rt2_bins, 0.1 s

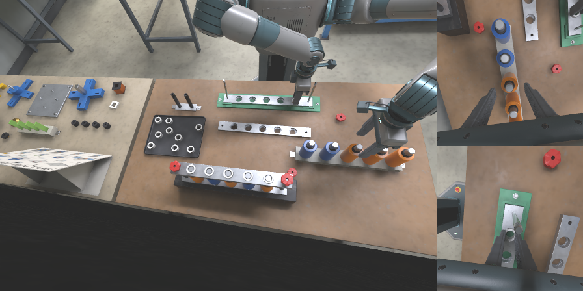R 393 87 43, 0 0 -100, 100 1 0, 22. L 639 283 157, 0 0 -100, -100 -1 0, 68. Base. Camera 964 -33 844, -36 -21 -91, -17 97 -16

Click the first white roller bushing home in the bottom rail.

0 128 128 128 128 128 128 211 128 128 128 128 128 128 120 128 128 128
